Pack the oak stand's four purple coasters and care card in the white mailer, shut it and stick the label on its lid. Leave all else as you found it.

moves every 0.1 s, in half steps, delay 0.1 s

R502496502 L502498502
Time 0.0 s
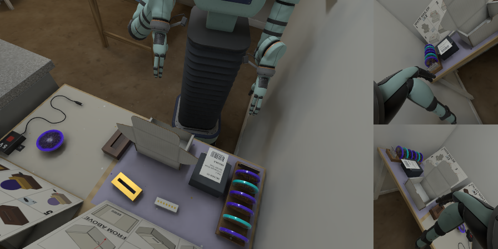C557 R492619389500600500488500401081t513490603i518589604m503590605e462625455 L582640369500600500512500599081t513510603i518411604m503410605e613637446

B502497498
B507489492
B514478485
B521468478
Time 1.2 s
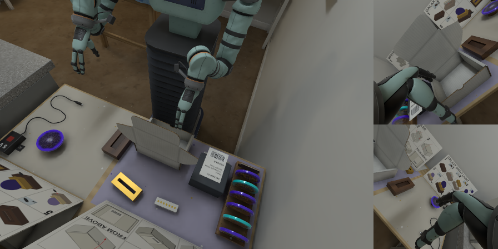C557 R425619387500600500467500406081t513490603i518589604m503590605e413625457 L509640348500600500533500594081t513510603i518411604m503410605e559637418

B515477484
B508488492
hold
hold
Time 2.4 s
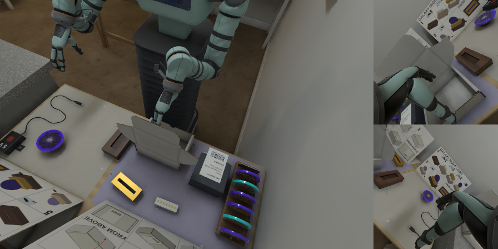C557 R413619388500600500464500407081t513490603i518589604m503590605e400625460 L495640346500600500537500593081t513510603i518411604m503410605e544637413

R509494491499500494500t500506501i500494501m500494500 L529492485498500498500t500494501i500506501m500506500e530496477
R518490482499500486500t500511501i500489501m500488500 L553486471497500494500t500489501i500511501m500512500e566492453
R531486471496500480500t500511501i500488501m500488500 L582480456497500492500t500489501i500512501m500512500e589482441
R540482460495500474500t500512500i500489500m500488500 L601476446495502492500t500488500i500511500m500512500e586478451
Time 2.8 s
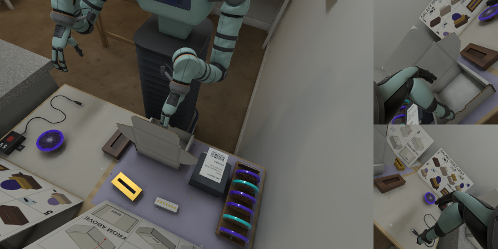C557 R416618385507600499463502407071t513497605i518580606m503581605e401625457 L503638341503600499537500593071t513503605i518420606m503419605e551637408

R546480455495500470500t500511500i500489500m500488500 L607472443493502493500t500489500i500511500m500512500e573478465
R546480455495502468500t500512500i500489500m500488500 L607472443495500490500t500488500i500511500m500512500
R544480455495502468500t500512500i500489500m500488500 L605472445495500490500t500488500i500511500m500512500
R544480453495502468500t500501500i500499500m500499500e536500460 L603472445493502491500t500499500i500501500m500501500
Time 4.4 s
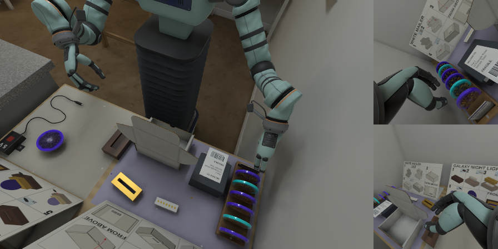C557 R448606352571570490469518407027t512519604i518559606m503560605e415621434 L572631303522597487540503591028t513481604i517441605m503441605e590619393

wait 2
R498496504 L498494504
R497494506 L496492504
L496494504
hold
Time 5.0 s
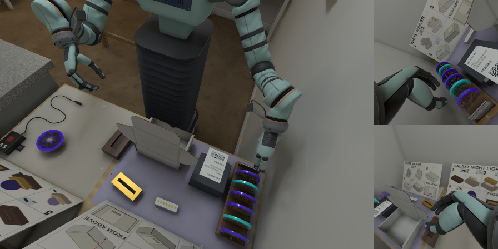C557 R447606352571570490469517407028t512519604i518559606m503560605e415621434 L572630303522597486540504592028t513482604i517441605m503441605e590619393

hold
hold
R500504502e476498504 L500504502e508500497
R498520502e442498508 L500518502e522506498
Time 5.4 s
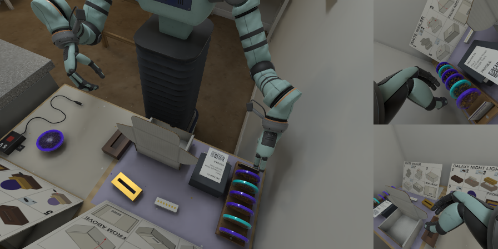C557 R447606352571570490469517406028t512519604i518559606m503560605e415621434 L572630303522597486540504591028t513482604i517441605m503441605e590619393

R498536502e425504510 L498534502e532516497
R496546500e424508508 L498546502e534522499
R498548500500500498500e434508507 L498550502502500500500e532522499
R498544502e444508504 L498544502e528520497
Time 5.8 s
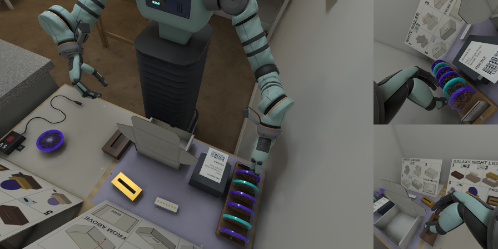C557 R447616352571570490469518407028t512519604i518559606m503560605e401622436 L572640303523597487540503592028t513482604i517441605m503441605e596622393

R498538504e452508501 L500536504e528518497
R498532504e453502497 L500532504e530514495
R501522506e453492491 L500520502498500500500e531504493
R500506504498500500500e457478492 Le531490493
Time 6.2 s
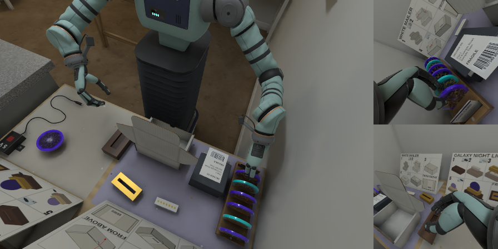C557 R447625352571570490469518407028t512519604i518559606m503560605e390624437 L572649303523597487540503592028t513482604i517441605m503441605e603626393

Re476478496 L500496504
R498494504
hold
hold
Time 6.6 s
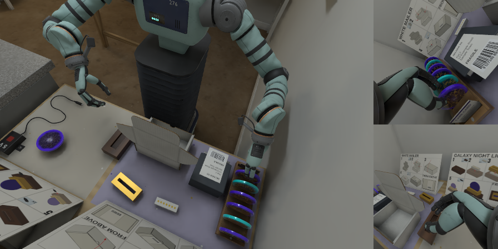C557 R447625353571570489469517407028t512519604i518559606m503560605e384620436 L572649303523596487540503592028t513482604i517441605m503441605e607624392

L502514500t500498500i500501500m500501500
L504530496t500494500i500504500m500505500
L506532497
L506528499t500495500i500505500m500505500
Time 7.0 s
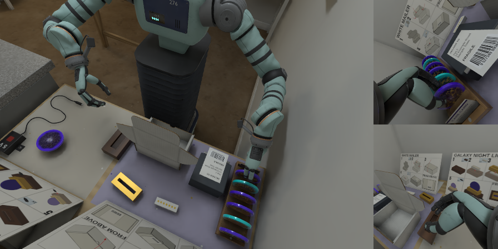C557 R447625352571570489469517407028t512519604i518559606m503560605e384620436 L572654303523597487540503592023t513478605i517443605m504443605e606626393

L504516502t500496500i500505500m500505500
Lt500496500i500505500m500505500
Lt500496500i500505500m500505500
Lt500496500i500505500m500505500
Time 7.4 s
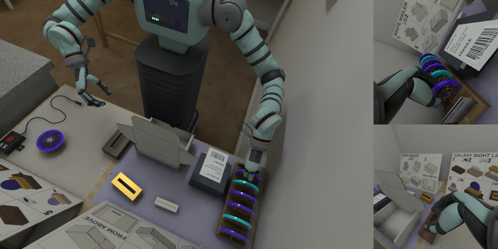C557 R447625353571570489469517407028t512519604i518559606m503560605e384620436 L573657302523597487540503592012t513473605i517449605m504449605e606628394

Lt500496500i500505500m500505500
Lt500495500i500505500m500505500
Lt500500499m500500499
Lt501491497i500505498m500503498
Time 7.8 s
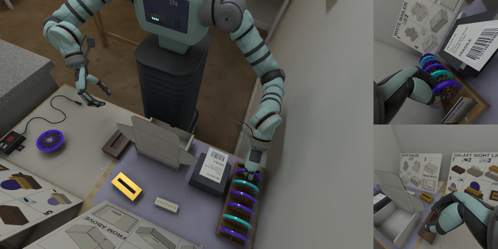C557 R447625353571570489469517407028t512519604i518559606m503560605e384620436 L573657302523597487540503592006t513472605i518453606m503453606e606628394

Lt502483494i500509496m500505497
L498494502t502478491i499512494m500507497
L498476502
L498452502m501507497
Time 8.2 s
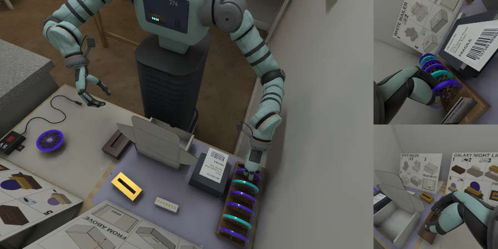C557 R447625352571570489469517407028t512519604i518559606m503560605e384620436 L573656302523597487540503592004t513470604i518454605m503453605e606628394

L498424502i499513494
L493406507t502481492
L464414522
L435430537502502500500
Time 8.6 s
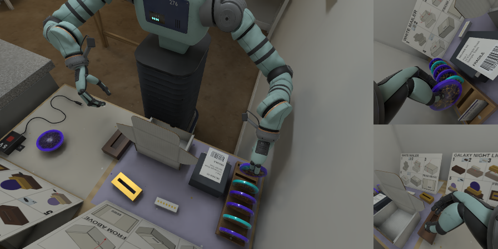C557 R447625352571570489469517407028t512519604i518559606m503560605e384620436 L572640303523596487540503592003t513469604i515453605m504453605e608621390

L424454546509516493500
L424476546517530484500
L438490538522538480500
L453498531524544478500
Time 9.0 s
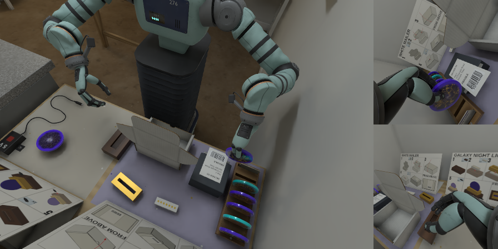C557 R447625353571570489469517407028t512519604i518559606m503560605e384620436 L556632312529595490553492584003t513469604i515453605m504454605e608613384

L457502528526546477500e472482459
L451504529526546475500e463488455
L437506532524546476500e453488450
L425508534521544474500e440492446
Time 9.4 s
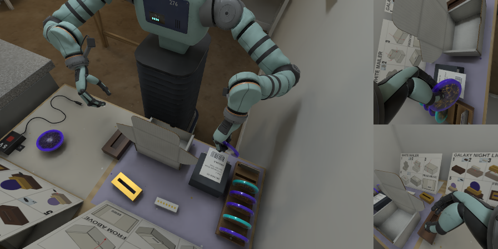C557 R447625352571570489469517407028t512519604i518559606m503560605e384620436 L546634319544590495574467558003t513469604i515453605m504454605e602608375

L409512535517544472500e424498441
L395514537513544473500t500481492i501514494e408500441
L387514535512540475500e396500444
L385516536508536477500e389502453
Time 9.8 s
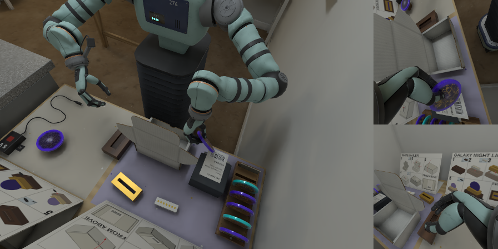C557 R447625352571570489469517407028t512519604i518559606m503560605e384620436 L526637326560579488579444527003t513469604i515453605m504454605e586607363

L385518536506536477500e382502464
L391516535506534477500e383502474
L412512529504528483500e402502486
L440508520503520490500e431504495
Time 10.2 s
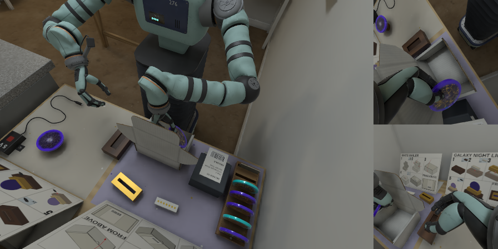C557 R447625353571570489469517407028t512519604i518559606m503560605e384620436 L502641332569568475571430504003t513469604i515453605m504454605e561606354

L471502511502510496500
L492500505
hold
hold
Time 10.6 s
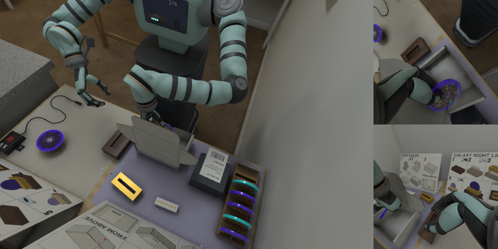C557 R447625353571570489469517406028t512519604i518559606m503560605e384620436 L496642334569566471568427499003t513469604i515453605m504454605e552606353

L502496502500500500500
hold
L500510502
L500538502t499481493i502515494
L500558502
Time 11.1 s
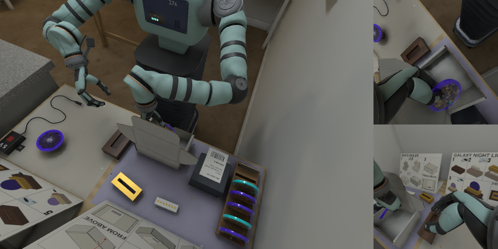C557 R447625353571570489469517407028t512519604i518559606m503560605e384620436 L496643334569566471568427498003t513469604i515453605m504454605e552607354

L502564502e495560527
L500556504t501479491i497508496m500508496
L500540504t503478491i497505498
L502526502
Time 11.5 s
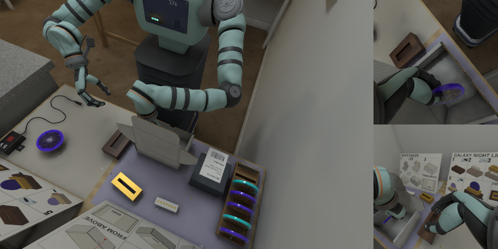C557 R447625353571570489469517407028t512519604i518559606m503560605e384620436 L496657334570566471568427498004t510471605i520457604m504453606e551618358

L500520502t504480492i498509496
L500514502i498511495
hold
hold
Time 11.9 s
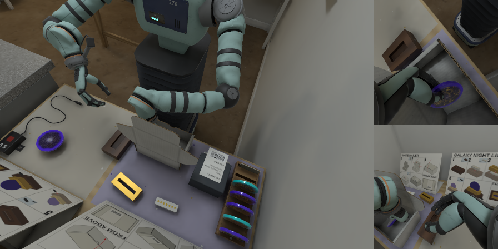C557 R447625353571570489469517407028t512519604i518559606m503560605e384620436 L496662334569566471568427498004t512469604i517454605m504452606e551622360

Li500512494
hold
hold
Li498511496
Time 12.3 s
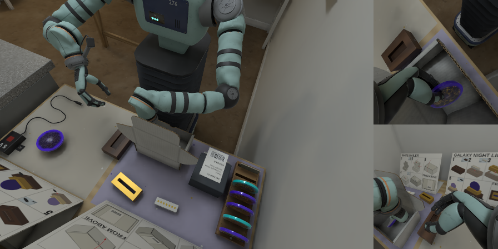C557 R447625353571570489469517407028t512519604i518559606m503560605e384620436 L496662334569566471568427498004t512470604i519454605m504453605e551622360

L504498502
hold
L502496502
Lt503481492i500513494
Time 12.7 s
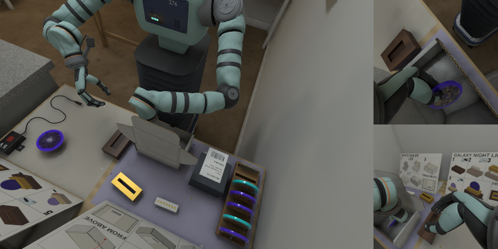C557 R447625353571570489469517407028t512519604i518559606m503560605e384620436 L496663334569566471568427498004t512469604i517454605m504453605e551622361

hold
Lt502485494i499510496m500506497
L498500502t500494498i498503499m500502499
L496504502t499500500i499499500m500499500
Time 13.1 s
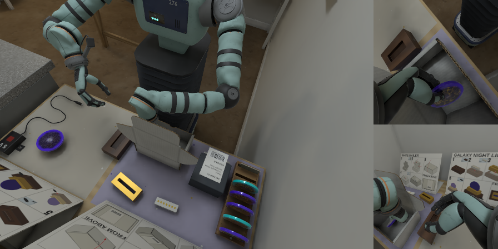C557 R447625353571570489469517407028t512519604i518559606m503560605e384620436 L496662334569566471568427498004t512470604i519455605m504453605e551622361

L494504503t500501500i499498500m500498500
L494504503t500501500i499498500m500498500
L494504503500500502500t500502500i499497500m500498500
L494504503499498506500t500505500i500493500m500495500
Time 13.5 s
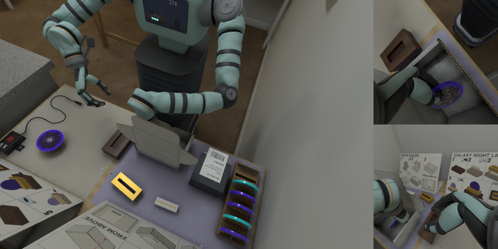C557 R447625353571570489469517407028t512519604i518559606m503560605e384620436 L495664334570566471568427499008t512472605i517452605m503450606e550623361

L494502503498494520500t501509500i500488500m500490500
L494500503499492534500i500488500
L494500505498488544500i500494500
L496490504499486546500i500499500m500497499
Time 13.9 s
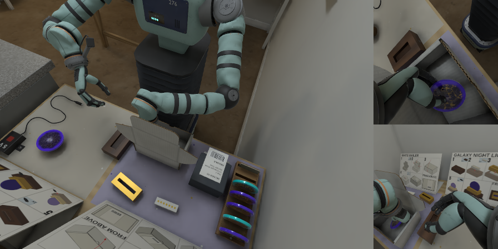C557 R447625353571570489469517406028t512519604i518559606m503560605e384620436 L493665334560575473578438502025t512479605i517441605m503442606e554626363

L507446505499492532500e539504506
L521402506499496512500e528468483
L544396502500492502500m500501500
L571412491500486498500
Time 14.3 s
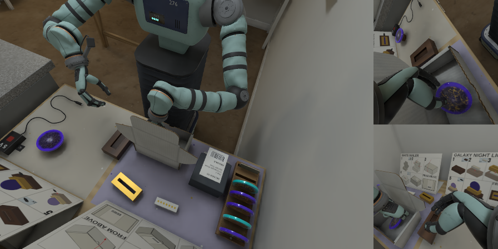C557 R447625353571570489469517407028t512519604i518559606m503560605e384620436 L493655335542587476591458508029t513481605i517440605m503439605e563626364

L594440479500478498500
L611464469502474498500m500501500e581466510
L619476464502472498500e581474522
L617480460502470498500e575474527
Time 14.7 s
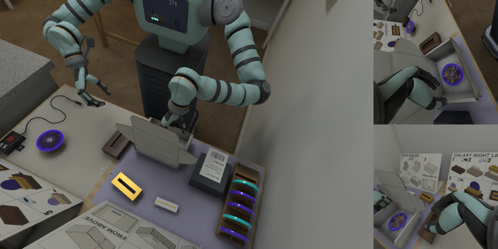C557 R447625353571570489469517406028t512519604i518559606m503560605e384620436 L513642331545587482588458521029t513481605i517440605m503440605e579615363

L614482454498466500500e567478531
L609486447494462505500e558486532
L598490436489458511500e543500532
L587496427483456516500e527512527
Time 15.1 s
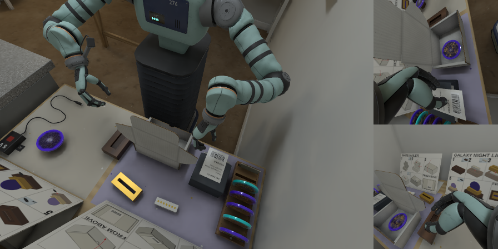C557 R447625353571570489469517406028t512519604i518559606m503560605e384620436 L537638320546588493581461543028t513481605i517440605m503440605e595611370

L571502423480454518500e510522521
L555506422476456521500
L546508421474456521500
L543512423474456521500
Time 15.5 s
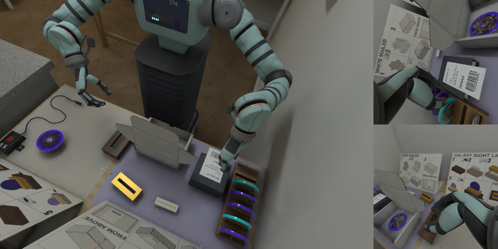C557 R447625353571570489469517407028t512519604i518559606m503560605e384620436 L553639303535594495566480573028t513481605i517440605m503440605e598615375

L539516430476460519500
L534524442480468516500
L524536463487482509500
L515542484494492503500
